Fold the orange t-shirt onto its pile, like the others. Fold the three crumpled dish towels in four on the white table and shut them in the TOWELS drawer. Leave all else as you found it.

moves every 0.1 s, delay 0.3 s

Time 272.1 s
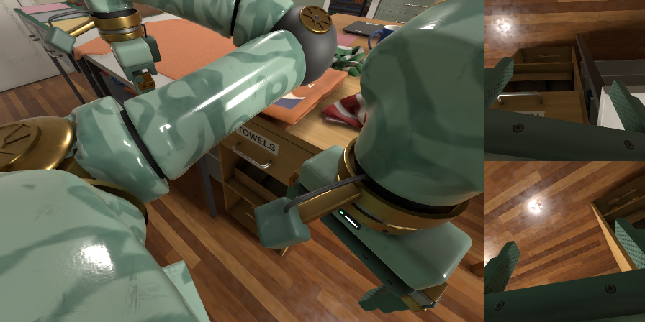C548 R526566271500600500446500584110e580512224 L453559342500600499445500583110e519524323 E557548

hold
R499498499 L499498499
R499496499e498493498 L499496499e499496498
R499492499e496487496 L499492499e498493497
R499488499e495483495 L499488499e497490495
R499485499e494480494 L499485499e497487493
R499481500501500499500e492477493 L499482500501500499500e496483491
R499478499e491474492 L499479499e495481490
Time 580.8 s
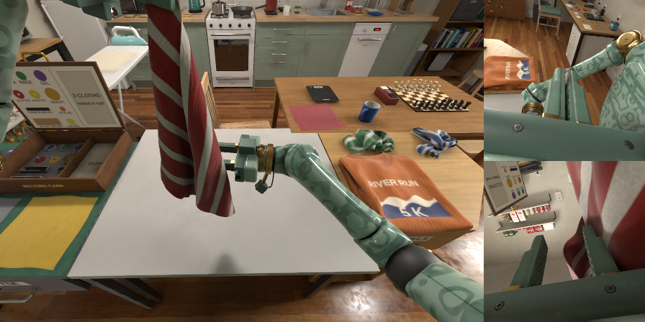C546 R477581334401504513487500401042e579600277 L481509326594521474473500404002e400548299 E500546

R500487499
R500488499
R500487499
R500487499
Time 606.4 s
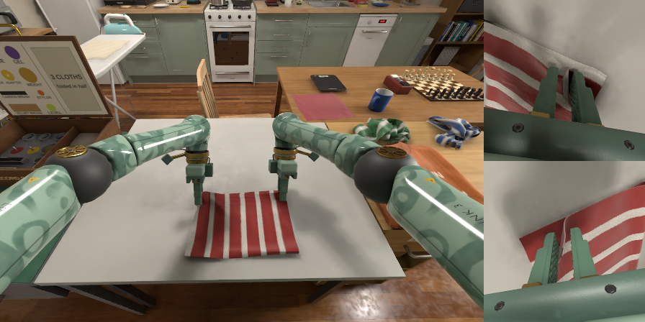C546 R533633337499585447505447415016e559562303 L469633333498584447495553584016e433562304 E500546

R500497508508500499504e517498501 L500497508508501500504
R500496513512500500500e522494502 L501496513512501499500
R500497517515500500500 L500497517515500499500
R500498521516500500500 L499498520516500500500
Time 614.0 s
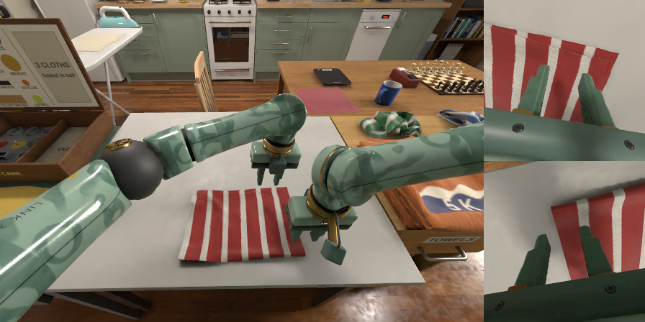C546 R535609295495600499400495496035e606530289 L520610333495600499600505504035e457556301 E500546

L500497499
hold
hold
R499502500 L504502500
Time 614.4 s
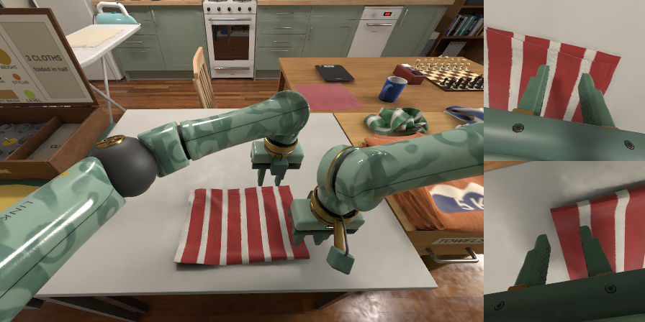C546 R535606293495600501400495495035e606528289 L520606330495600500600505505035e456555302 E500546

R499502499 L509503500
R499503499 L515504500
R499504500 L518505501
R499505500 L519506500
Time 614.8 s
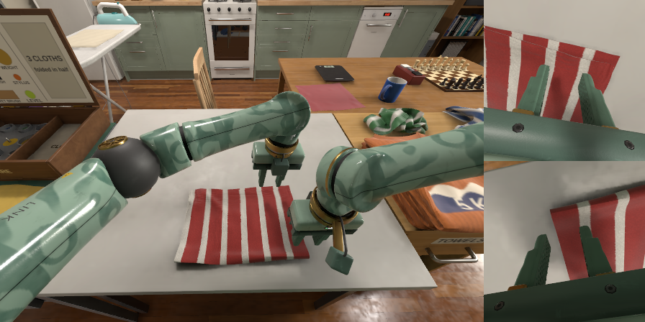C546 R535607293495600500400495495035e606529289 L521607331495600500600505505035e457555302 E500546

R499504499 L518506500
R498503499 L515505500
L511503500
R499501500
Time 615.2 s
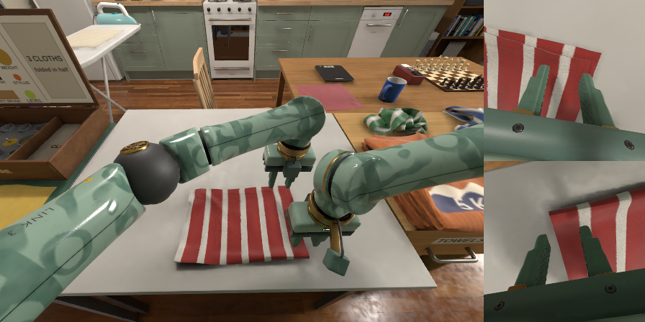C546 R535609293495600500400495495035e605530289 L528610331495600499600505505035e465556299 E500546

hold
hold
L500500500
hold
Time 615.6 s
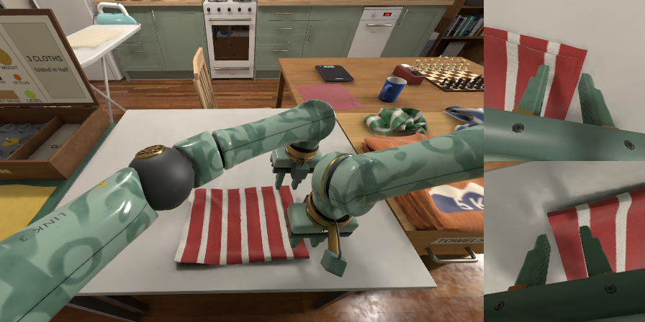C546 R534610293495600500400495495035e605531290 L532611331495600500600505505035e471556297 E500546

hold
R501501498 L502501499
R502504496 L503503499
R503507496 L504506499
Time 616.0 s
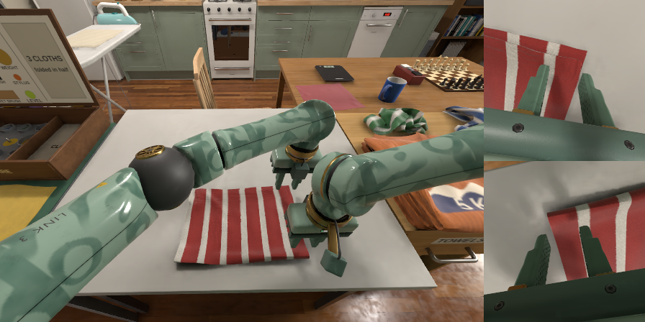C546 R534610293495600500400495495035e605531290 L532611331495600500600505505035e471556297 E500546

R502509497 L503508500
R501511498 L502509500
R500511499 L501509500
R500509499 L500507500
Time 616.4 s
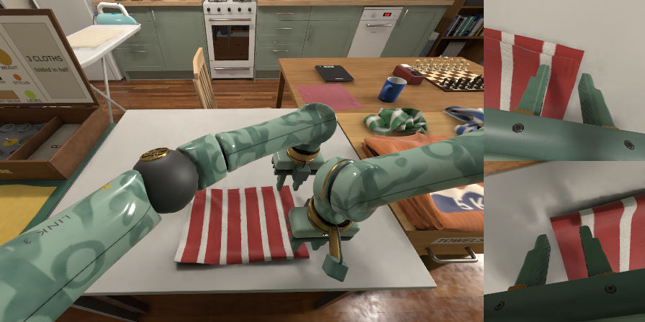C546 R535612292495600500400495495035e605532290 L533613331495600500600505505035e472556296 E500546

R500506499 L500505500
hold
R500501500
hold
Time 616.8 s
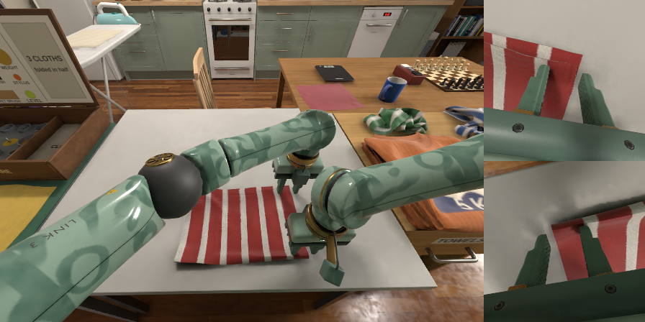C546 R535616291495600500400495495035e605535290 L534616331495600500600505505035e474558295 E500546

hold
L499500499
R500500499
R500501499 L500501499
L500502500
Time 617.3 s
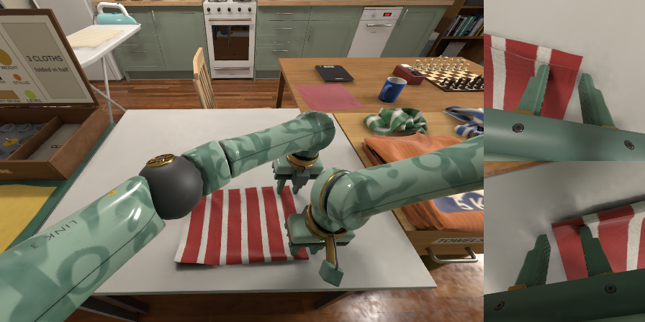C546 R535617291495600500400495495035e605536290 L534617331495600500600505505035e474558295 E500546

R500502500 L500502500
L500502500
L500502499
R500500499 L500502499
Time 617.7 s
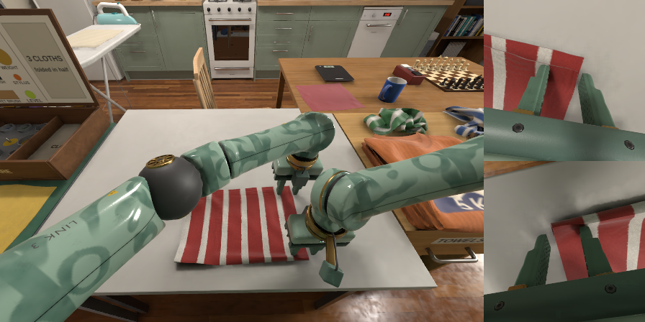C546 R535617291495600500400495495035e605536290 L534617331495600500600505505035e474559295 E500546

R500501499500500500494 L500502499500500500492
R499501499 L499502499
R498501500500500500495 L498502500500500501494
R498501500 L497502500
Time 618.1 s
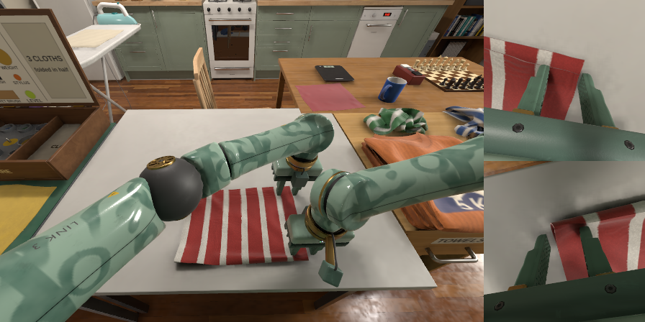C546 R535617292495600500400495495035e605536290 L534618331495600500600505505035e474559295 E500546

R498501499500500500493 L496501500500500500493
R498501499 L496502500
R497501500500500500496 L497502500500500500495
R497501500 L497502500
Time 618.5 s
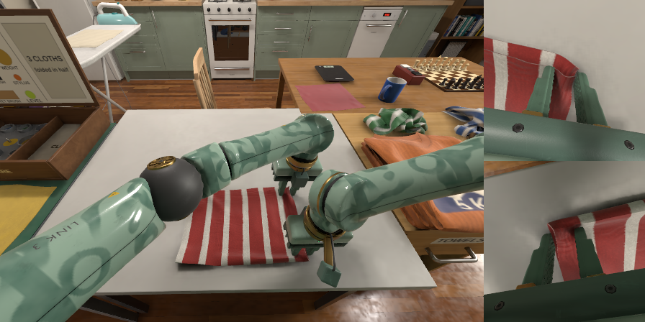C546 R535618292495600500400495495024e604537291 L534618331495600500600505505024e474559295 E500546

R497502500500500500493 L497502500500500500494
R496502499500500500493 L495502500500500500494
R495502499 L494502500
hold
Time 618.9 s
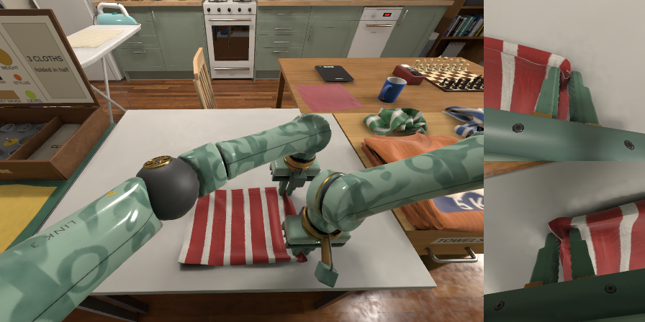C546 R534618292495600500400495495014e603537291 L533618331495600500600505505013e472560295 E500546

hold
R500501500
hold
R500502499499500500495
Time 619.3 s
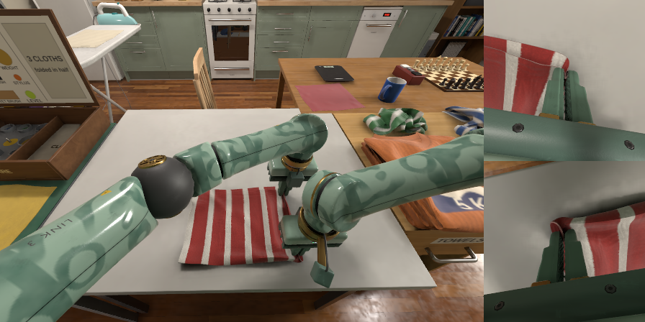C546 R532618292495600501400495495004e602537292 L531618331495600500600505505004e470560296 E500546

R500502499
hold
hold
hold
hold
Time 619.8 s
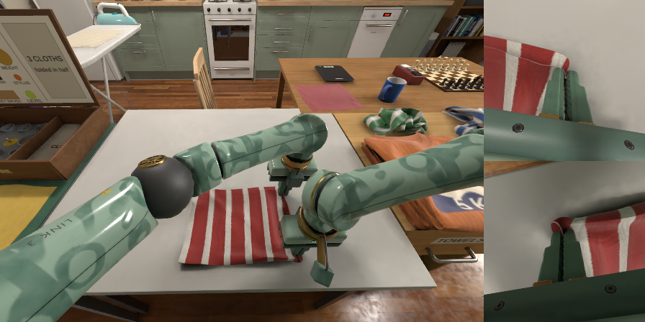C546 R532618292495600500400495495002e602537292 L531618331495600499600505505004e470560296 E500546

R498497499 L497496500
R496491499500500499500 L494491500501500500500
R492485499 L492484500
R489481499500500498500 L490480499501501499500
R488481498 L488480499500501498500
R486481499500500498500 L486481499500500498500
R484481498500500497500 L485481499500500498500
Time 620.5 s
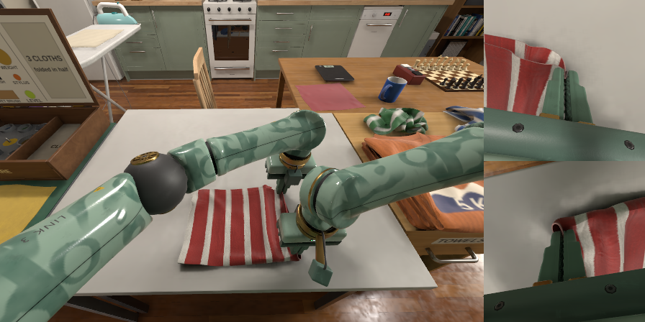C546 R530614291496600500400496495002e600534293 L529615331495600500600505505004e467559298 E500546

R482481498500500497500 L483481498500500497500
R481483498500500497500 L481483498499500497500
R480486498499500497500 L480485498499500498500
R480489498 L480489499500500498500
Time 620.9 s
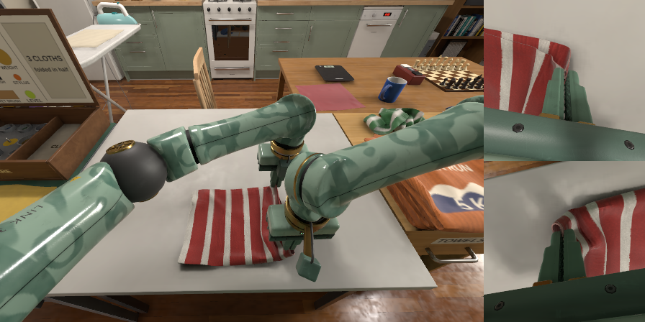C546 R525607291499600500400499496002e592526296 L523607331498600501600502504004e458556301 E500546

R479491498500500497500 L479492499500500497500
R478494498500500496500 L479495498499500496500
R477495498500500496500 L478496498499500496500
R476497498500500496500 L477497498500500496500
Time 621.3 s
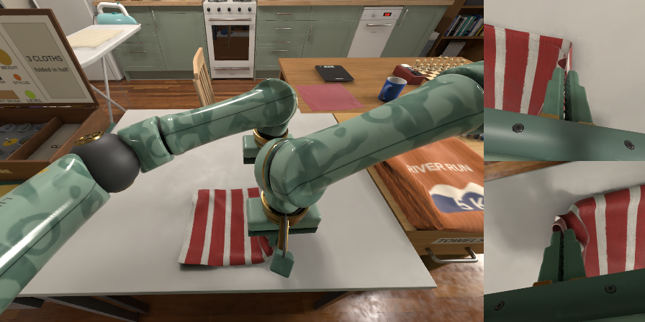C546 R517601291503600499400503496002e582520299 L515600330502600501600498504004e447554304 E500546

R476497498500500496500 L476497498500500496500
R476497498500500496500 L475497498500500496500
R476498497500500496500 L476499498499500496495
R477501497500500496500 L478501499499500495500
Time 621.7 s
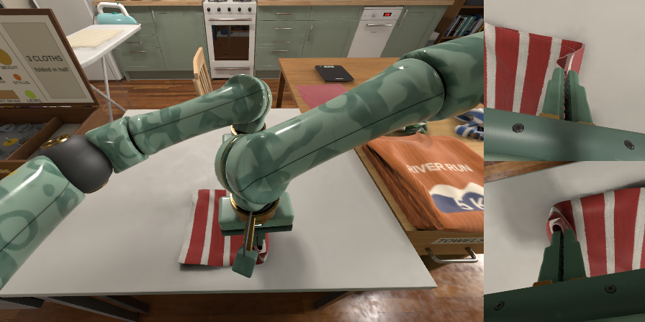C546 R507599290509600499400509496002e568516301 L506599330508600501600492504004e435556304 E500546

R478504498500500495500e469506499 L478504499500500495500
R478507499500500495500e469508498 L477507499500500495500
R478509498500500495500 L478509498500500496500
R479511498500500495500 L479511498500500495500
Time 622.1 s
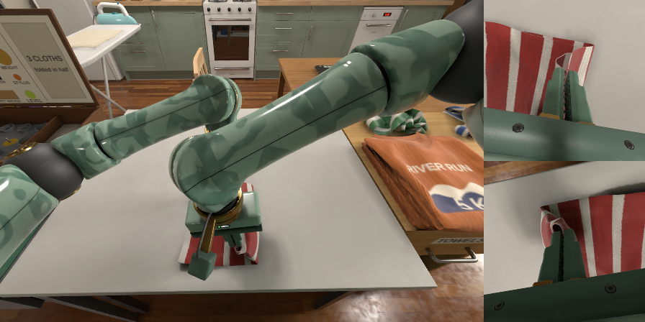C546 R497598290515599499401515496002e554515300 L496598330515599500599485504004e423559301 E500546

R479513498500500495500 L479513498500500495500
R480513498500500496500 L480513499500500495500
R481512498500500496500e474518495 L481513499500500495500
R482513498500500495500e475524495 L481513498500500494500
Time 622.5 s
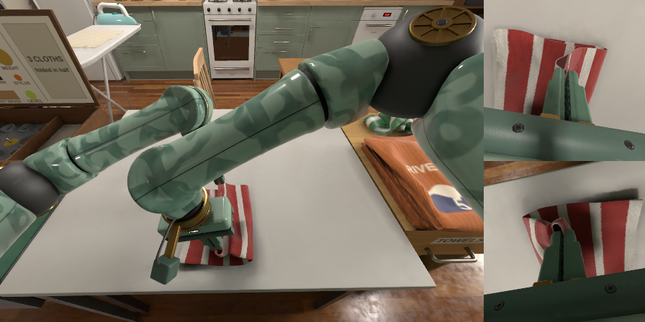C546 R488602290523597499403523496002e540519299 L487602329522598500598478504003e412564297 E500546

R482514499500500495500e476526494 L482514499500500494500
R486511498500500496500e483523495 L486511499500500496500
R491508498501500497500e488517496 L491509499500500497500
R496504499
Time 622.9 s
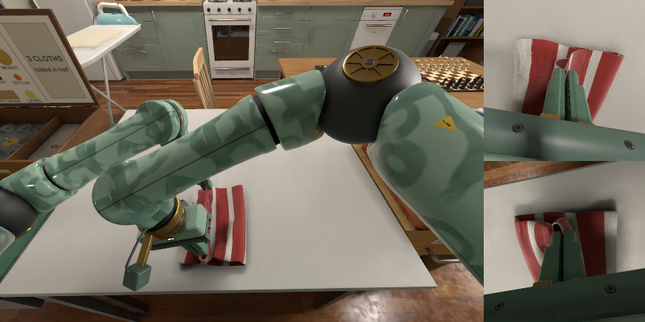C546 R480608289530595499405530496002e528526297 L478608329529596500596471504003e403570290 E500546

L498501500
hold
hold
R499501500499500501500 L499501500500500502500
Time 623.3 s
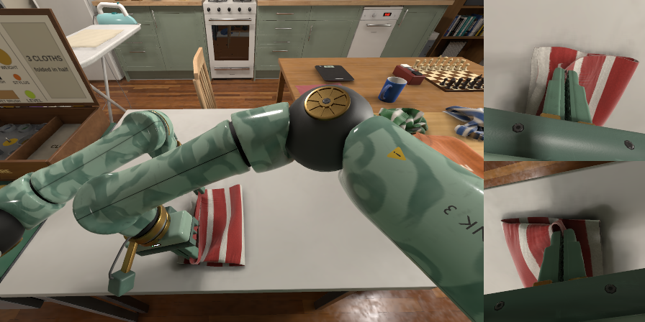C546 R475611289534594499406534496002e523533295 L474611329534594500594466505003e399574285 E500546

R497503500499499503500e505509503 L498503500500500503500
R495505499500499505500e509515505 L496504499500500505500
R495506499500500506500e510516505 L494505499500500506500
R496505499500500506500 L495504500500500505500
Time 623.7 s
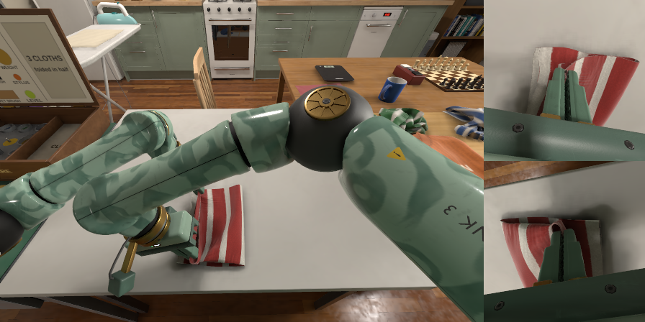C546 R475611289534594499406534496002e523533295 L473612329533594500594467505003e399573285 E500546

R497504499500500504500 L497503500500500504500
R498502499500500502500 L498502499
hold
hold
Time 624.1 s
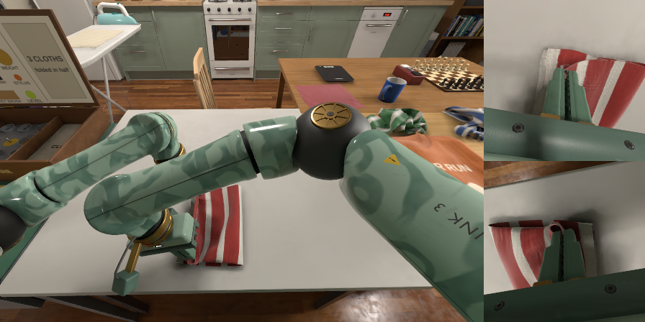C546 R473614290526596499404526495002e527539297 L472614329526597500596474504003e400573286 E500546

hold
R500500499500500500514 L500499500500500500513
hold
hold
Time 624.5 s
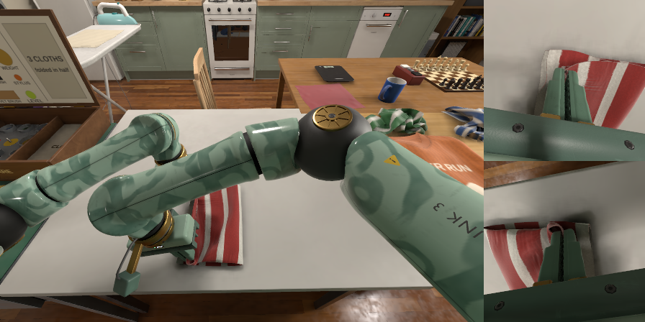C546 R472615289524597499403524495002e527540297 L471615329524597500597476504003e400572287 E500546

R501499500
R499499500500500501500 L500499499500500501500
R497498500500500503500 L497499499500500503500
R494498499500500506500 L494498499500500506500
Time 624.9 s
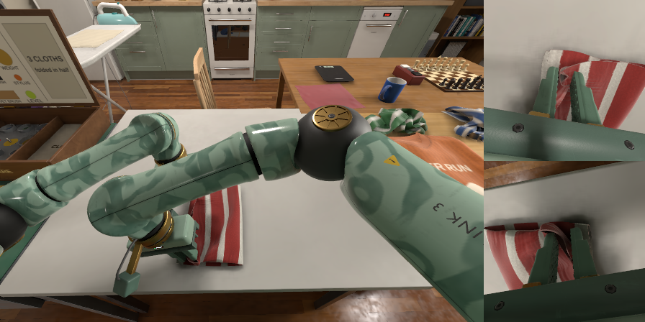C546 R472615289524597499403524495016e527540297 L471615329524597499597476504016e400572287 E500546

R492498499501501509500 L492497499500500508500
R491498500501501510500 L491498499500499509500
R490498500500500510500 L490499500500499510500
R490499499500500510500 L490499499500500511500
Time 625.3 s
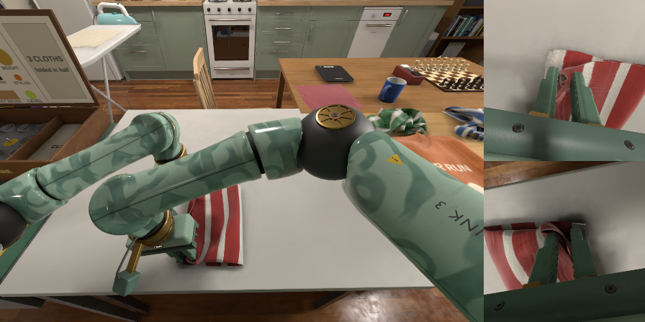C546 R471615289520598499402520495016e528540298 L470614329520598499598480504016e400571288 E500546

R490499499500500510500 L490498499500500510500
R490499499501500511500 L490499499500500510500
R490500499501500511500 L490499499500500510500
R490497499500500510500 L490496499500500510500
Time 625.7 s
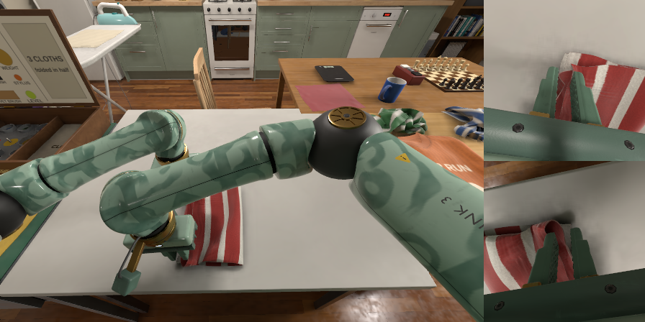C546 R467614289506600500400506496016e533542300 L466614329506600500600494505016e402567290 E500546

R490491500500500508500 L490491499500500509500
R492485499500500507500 L491484499500500507500
R494480499500500505500 L494479499500500504500
R498478499 L498478499
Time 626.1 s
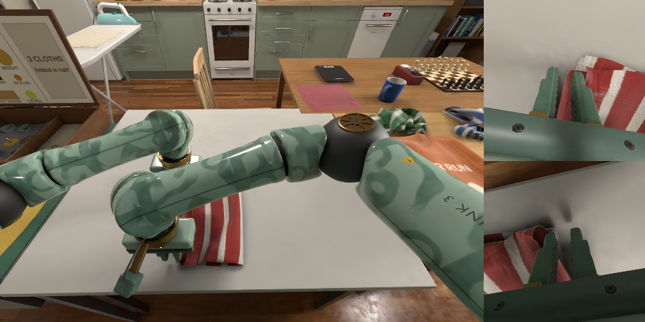C546 R463614289491600500401491496016e537546301 L461614328491600500600509505016e403563293 E500546

R500478499500500499500e497487500 L500478499500500499500
R502479499500500497500e497486500 L502478500500500498500
R503478499500500497500e498484500 L504478500500500497500
R506478499500500497500 L506479500500500497500
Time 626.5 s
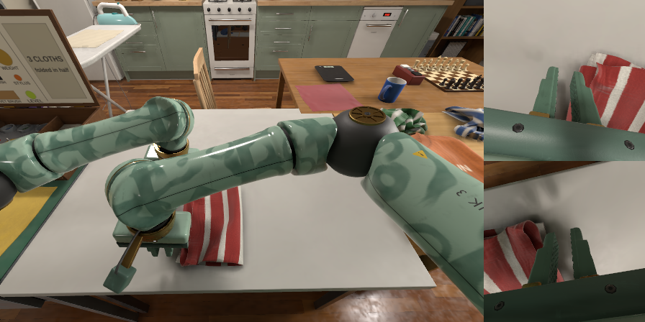C546 R460606289484599500401484496016e539542302 L459606328485599500599515504016e403556295 E500546

R509478500500500497500 L509478499500500497500
R509481500500500497500 L510480499500500497500
R508486500500500497500 L509485500
R506491500 L506491500
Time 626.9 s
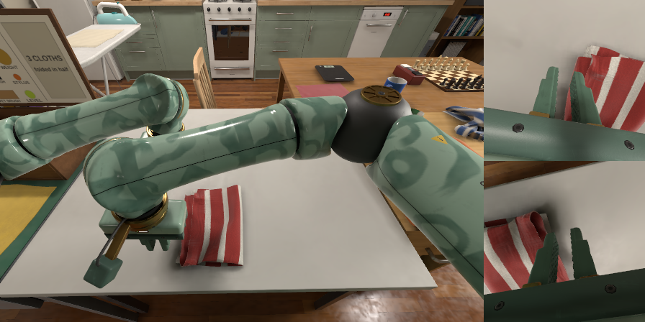C546 R461597289488599500401488496016e539535301 L460597328488599500599512505016e402550295 E500546

hold
L501499500500500499500
hold
hold
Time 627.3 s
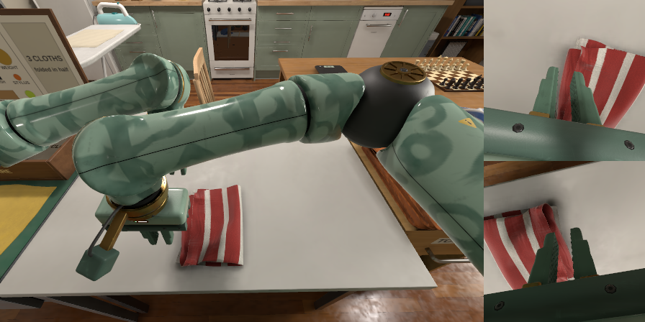C546 R465591289491600501400491496016e540530301 L463591328491600500599509505016e404545297 E500546

R510498502500498500503 L497498498500495500500
R522496506501496499506 L494497497501490499505
R534494509503494498500 L491496496502486498500
R541493511503493498505 L488496495502483498503e486498492
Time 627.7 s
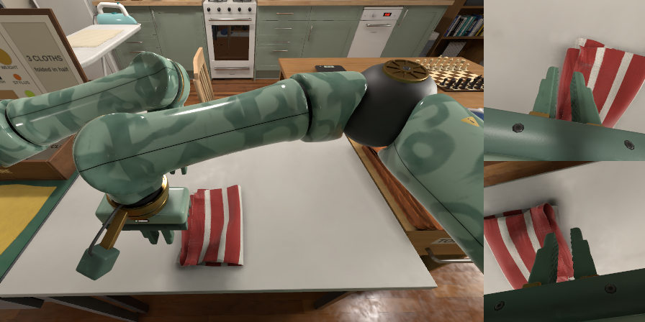C546 R465590289491600500400491496016e540529301 L464590328492600500600508505016e404546297 E500546

R545492512503493498500 L487495495502481498500e486497491
R546492512503493497504e542496501 L488495495502480498503
R546492512504492497500e543498499 L487495495502480498500
R546493512504492497504e543499497 L487495495502480498503
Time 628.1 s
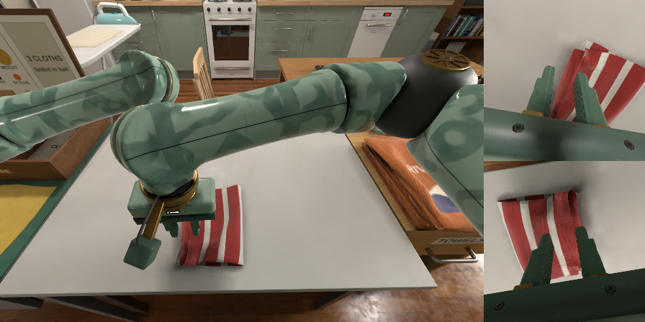C546 R477588292493600503401493488027e552527303 L460589327494600501597506523024e399544295 E500546

R546492513503492497500 L487495495502481497500
R546492512503492497505 L487495495502481497503
R546492512503493497500 L487495495503481498500
R546492512504493497504 L488495495503481498503
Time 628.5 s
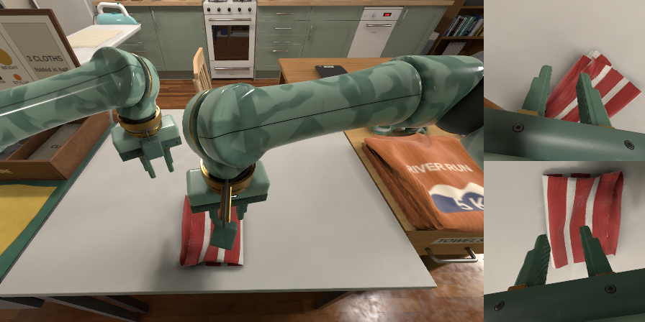C546 R497585297495600507403497477035e570527303 L454587325496600502586502551030e393542291 E500546

R547492513504492497500 L488495495502481498500
R547492513503492497504e542505480 L487495495502480498503
R546492512503493497500e540507478 L487495495502480498500
R545493511503493497500 L488495495502481497500
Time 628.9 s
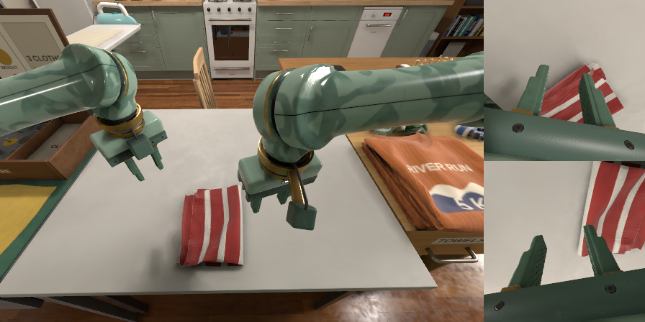C546 R516582302497599511406501466044e589526298 L449585324499600505569497573036e387540286 E500546

R536494509503494497500 L490496495501485498500
R525496507502496498500 L493497497501490499500
R513498504501498498500
R505499501500499499503
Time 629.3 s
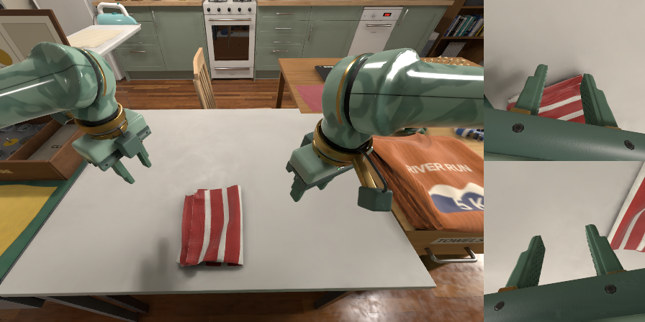C546 R535579307499599515410506456048e606529288 L444584322500600508545493589039e382538281 E500546

L500500499500500500500
hold
hold
hold
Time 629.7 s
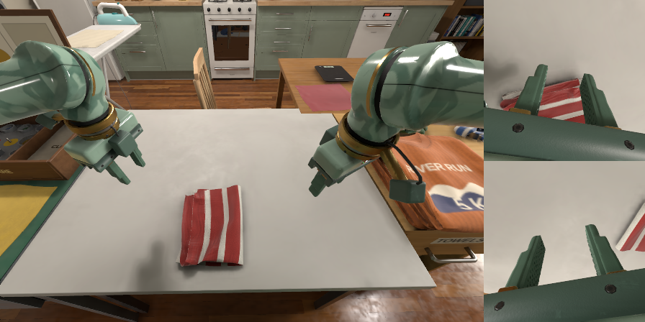C546 R542578309500599517412509452051e612529284 L442583322500600509536492593039e380537279 E500546

B500498500
B500491500
B501482500
B501471501
B502462501
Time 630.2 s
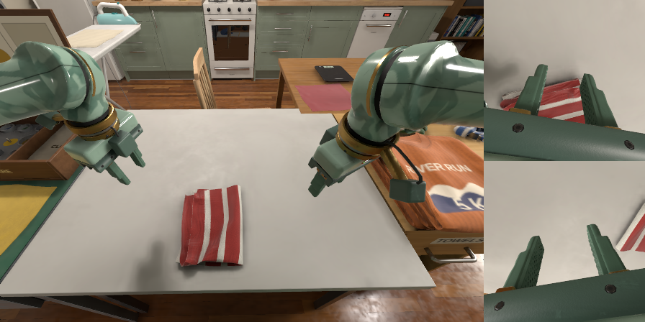C546 R542578309501599517412509453051e611529284 L442583321501600509536492593039e380537279 E500546

B502454501
B503447500
B503441501
B503437501
